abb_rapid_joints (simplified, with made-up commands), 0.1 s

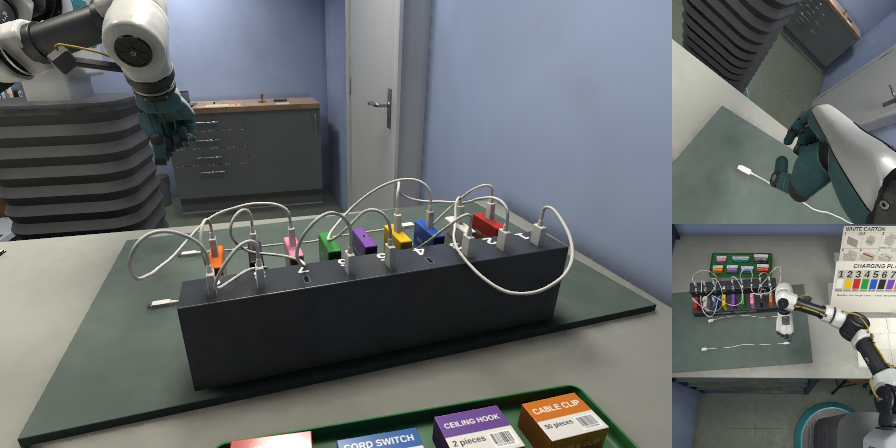R joints 19 64 79 98 -111 -95, 354 -510 186, 1 -1 -100, -10 99 -1, 8, tips 18 30 106, 18 64 108, 6 43 74, -10 40 66, -22 39 60. Torso joints 438. Base. Camera 558 -1204 347, 11 91 -39, 99 -13 -2
MoveAbsJ [19.5,63.6,79.0,98.0,-110.5,-94.5], v10, fine, tool0;
g_MoveTo 7.9;
Set_thumb [17.6,30.4,106.0];
Set_index [17.7,63.7,107.6];
Set_middle [6.4,43.0,73.6];
Set_ring [-9.9,40.4,66.0];
Set_little [-21.6,39.1,59.5];
Set_torso [437.8];
Set_base [0.0,0.0,0.0];

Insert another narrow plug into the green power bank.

MoveAbsJ [20.0,62.8,77.9,96.8,-110.6,-95.4], v50, fine, tool0;
g_MoveTo 8.4;
Set_thumb [17.7,30.2,106.1];
Set_index [17.6,64.1,107.6];
Set_middle [6.3,43.1,73.8];
Set_ring [-9.9,40.4,65.4];
Set_little [-21.4,39.3,59.3];
Set_base [-0.2,0.0,0.0];
